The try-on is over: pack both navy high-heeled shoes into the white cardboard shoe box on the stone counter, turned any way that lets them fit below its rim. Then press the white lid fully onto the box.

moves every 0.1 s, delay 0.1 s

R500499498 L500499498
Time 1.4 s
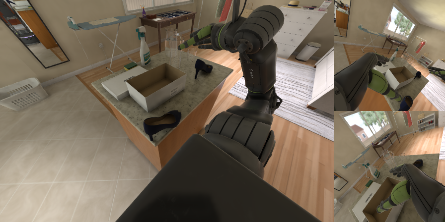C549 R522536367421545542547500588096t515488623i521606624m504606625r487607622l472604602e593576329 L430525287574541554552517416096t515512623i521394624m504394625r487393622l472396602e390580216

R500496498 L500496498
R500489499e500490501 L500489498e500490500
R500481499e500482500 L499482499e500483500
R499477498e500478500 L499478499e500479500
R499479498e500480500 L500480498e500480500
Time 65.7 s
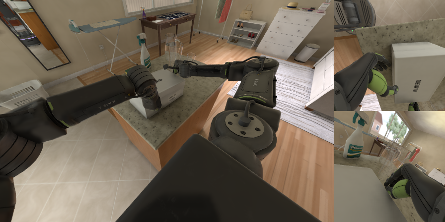C549 R516605430479587545507456589000t514542624i521551626m504549625r488551622l473553610e583553342 L486590355516543589507410542058t515490624i521416625m504417625r488416622l473414609e431545271

L497498501
R499499497 L497499500
R498499497 L497499500
L498499500
L502500496
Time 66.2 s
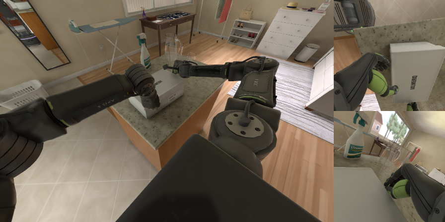C549 R515605429479587545507456589000t514542624i521551626m504549625r488551622l473553610e583553342 L485590356516543589507410542058t515490624i521416625m504417625r488416622l473414609e431545271

L506502492
L505502493
Rt501503500
hold
hold
hold
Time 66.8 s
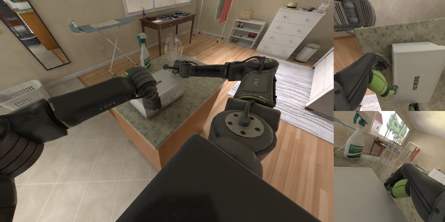C549 R515605429479587545507456589000t514542624i521551626m504550625r488551622l473553610e583553342 L487591354516543589507410542058t515490624i521416625m504417625r488416622l473414609e431545271

Rm501500500
L501498499
hold
Rm500499499
R500498498 L500499498
hold
Rt501503499
R500488499 L495496490
R502470500 L485491475
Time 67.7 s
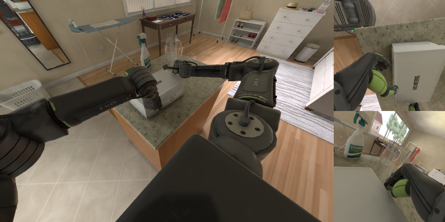C549 R515603429479587545507456589000t514542624i521551626m504550625r488551622l473553610e584553342 L486591353516543589507410542058t515490624i521416625m504417625r488416622l473414609e430545270

R499461496500499499500 L475487465
R491465487500496498500 L468486463
R481477477501493496500 L465487466
R472489468501490495500 L463488468
R466497461501489494500t501502499 L461488469499500500500
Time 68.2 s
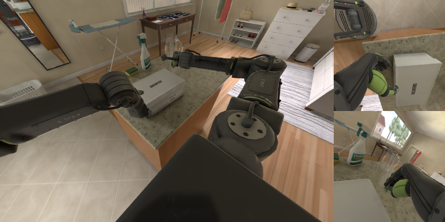C549 R510589423480587544498455589000t515542624i521551626m504550625r488551622l473553610e586552341 L472585337516542589507409542058t515490624i521416625m504417625r488416622l473414609e410541257

R464499458501488493500 L460488469
R463499458501487493500 L460488468
R464499458501487494500 L461488468
R468501462501489494500t500503499 L470491475
R475507470501491495500i500498499 L486496488
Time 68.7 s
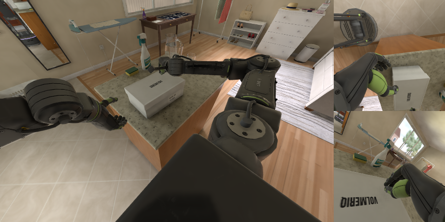C549 R490590399481589542470454584000t515541624i521551626m504550625r488551622l473553610e582553345 L450579320516542589507409542058t515490624i521416625m504417625r488416622l473414609e394540238

R485514481501494497500
R495519492
R499518498
R500514498
R499511497i499497499e498500502 L499498497
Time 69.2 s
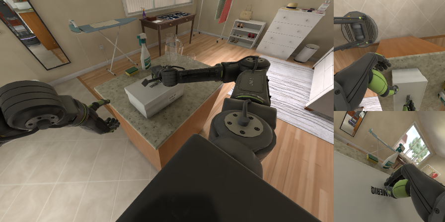C549 R485597394481589542465454582000t514543623i522552625m504550625r488551622l473553610e579555346 L449579319516543589507410542058t515490624i521416625m504417625r488416622l473414609e394540237

R500514498t502511495i499491497m500496498e497499502
R499514500t504520489i498484493m500492496
R499513501t505524486i498481491m500490495
Rt505523488i497483492
hold
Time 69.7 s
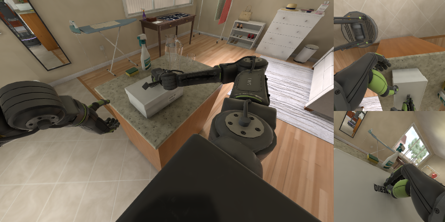C549 R485600395481588543465453581000t512549621i521550625m503551624r488551622l473553610e578555348 L449579320516543589507410542058t515490624i521416625m504417625r488416622l473414609e394540238

Ri499483492
hold
hold
Rm503492497 L500500502
L500500503
hold
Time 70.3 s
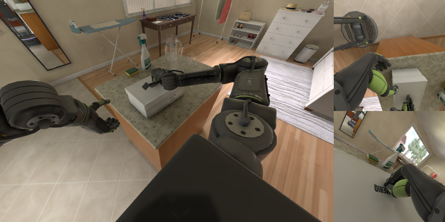C549 R485600395481588543465453581000t513550621i522551625m504551624r488551622l473553610e578554348 L449579320516543589507410542058t515490624i521416625m504417625r488416622l473414609e394540239

Rt505522488m501491497
hold
R500510500
R500498499t504511494i498492496m500499499r499506501l498506501
R502481499499500500500t502483503i501514501m499515502r499518502l497519503
R507466500502500501500t501462504i501535501m500533501r500529501l499531501
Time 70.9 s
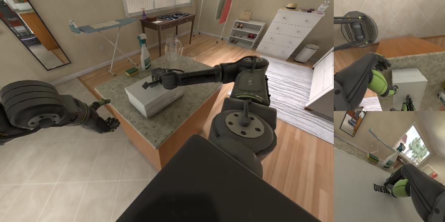C549 R486597394481589542465454582000t514548620i521554625m504555625r487559623l471561611e579554346 L449579320516543589507410542058t515490624i521416625m504417625r488416622l473414609e394540237

R515461499504501502500t501459504i501533500r501529499l501525499
R524462499505502502500t500471501i498521499m500517500l501515497
R531465501506503502500i498508498m500509499r500509498l502508497
R535468504506503502500i499503499m500505499
R536469506506503502500
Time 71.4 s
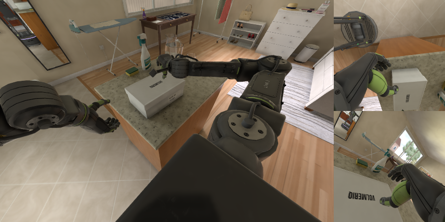C549 R499578396480584551470445578066t515506625i521588625m504587625r487588622l473586610e592551337 L449579320516543589507410542058t515490624i521416625m504417625r488416622l473414609e394540237

R537469505507503502500
R537469505507503503500e525501472
R537468505507503503500l499504499e522504472
R537470504507503502500
R525479502505502501500
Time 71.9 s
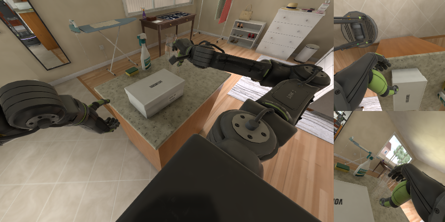C549 R521560400480575563477434571067t515506625i521588625m504588625r487588621l473590609e604551321 L449579320516543589507410542058t515490624i521416625m504417625r488416622l473414609e394540237

R509491500
hold
hold
hold
L500499498
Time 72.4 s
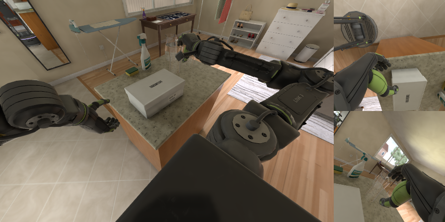C549 R521559401480574564477433571067t515506625i521588625m504588625r487588621l473590609e605551319 L449579320516543589507410542058t515490624i521416625m504417625r488416622l473414609e394540237

hold
R500499497
hold
hold
hold
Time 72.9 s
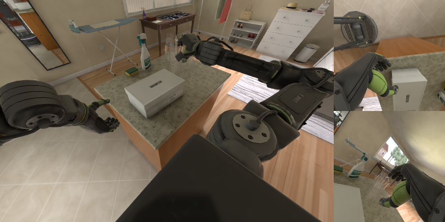C549 R521559400480574564477433571067t515506625i521588625m504588625r487588621l473590609e605551319 L449579320516543589507410542058t515490624i521416625m504417625r488416622l473414609e394540237

hold
hold
hold
hold
hold
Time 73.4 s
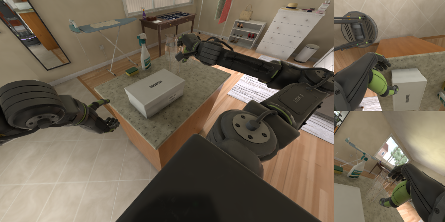C549 R521559400480574564477433571067t515506625i521588625m504588625r487588621l473590609e605551319 L449579320516543589507410542058t515490624i521416625m504417625r488416622l473414609e394540237

done
